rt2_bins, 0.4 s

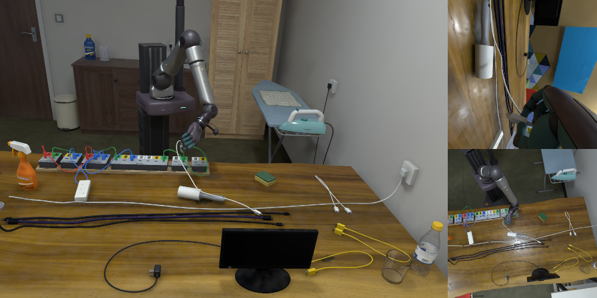R 528 -90 949, -27 -75 -60, 96 -29 -6, 0, tips 18 36 106, 19 56 109, 7 45 62, -10 43 56, -22 42 51. Base. Camera 1844 -670 1647, -76 48 -43, 50 86 7

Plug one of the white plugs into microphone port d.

0 129 129 128 128 128 128 254 128 128 128 128 128 128 128 128 128 128 128 128 128 128 128 128 129 128
